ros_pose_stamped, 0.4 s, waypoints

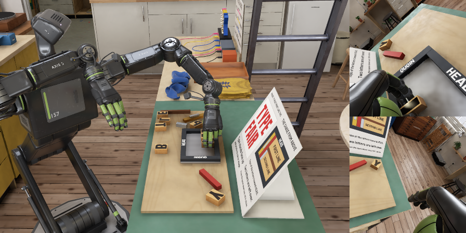R 424 29 264, 0 0 -100, 100 0 0, 96, tips 15 -12 123, 21 106 124, 4 106 125, -13 107 122, -28 104 102. L 493 404 39, 2 0 -100, -69 72 -2, 13, tips 15 -33 125, 24 -62 125, 6 -61 126, -10 -43 56, -22 -41 51. Base. Camera 1362 -490 828, -68 56 -47, 65 76 -3
right_pose: {position: {x: 0.4244, y: 0.0294, z: 0.2643}, orientation: {x: -0.707, y: -0.707, z: 0.001, w: 0.000}}
right_gripper: {position: 0.0960}
right_thumb: {thumb_x: 0.0149, thumb_y: -0.0121, thumb_z: 0.1231}
right_index: {index_x: 0.0211, index_y: 0.1057, index_z: 0.1242}
right_middle: {middle_x: 0.0040, middle_y: 0.1063, middle_z: 0.1253}
right_ring: {ring_x: -0.0125, ring_y: 0.1067, ring_z: 0.1216}
right_little: {little_x: -0.0281, little_y: 0.1044, little_z: 0.1022}
left_pose: {position: {x: 0.4934, y: 0.4044, z: 0.0395}, orientation: {x: -0.374, y: 0.927, z: -0.006, w: 0.007}}
left_gripper: {position: 0.0129}
left_thumb: {thumb_x: 0.0153, thumb_y: -0.0334, thumb_z: 0.1247}
left_index: {index_x: 0.0238, index_y: -0.0617, index_z: 0.1249}
left_middle: {middle_x: 0.0059, middle_y: -0.0609, middle_z: 0.1257}
left_ring: {ring_x: -0.0100, ring_y: -0.0430, ring_z: 0.0559}
left_little: {little_x: -0.0217, little_y: -0.0415, little_z: 0.0511}
base: {forward: 0.0000, left: 0.0000, turn_left: 0.000}

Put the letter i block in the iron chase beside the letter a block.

right_pose: {position: {x: 0.4246, y: 0.0295, z: 0.2642}, orientation: {x: -0.707, y: -0.707, z: 0.001, w: 0.000}}
right_thumb: {thumb_x: 0.0149, thumb_y: -0.0120, thumb_z: 0.1231}
left_pose: {position: {x: 0.4938, y: 0.4056, z: 0.0393}, orientation: {x: -0.374, y: 0.927, z: -0.005, w: 0.008}}
left_gripper: {position: 0.0149}
left_thumb: {thumb_x: 0.0154, thumb_y: -0.0311, thumb_z: 0.1247}
left_index: {index_x: 0.0238, index_y: -0.0639, index_z: 0.1249}
left_middle: {middle_x: 0.0060, middle_y: -0.0631, middle_z: 0.1257}
left_ring: {ring_x: -0.0101, ring_y: -0.0433, ring_z: 0.0557}
left_little: {little_x: -0.0210, little_y: -0.0407, little_z: 0.0520}
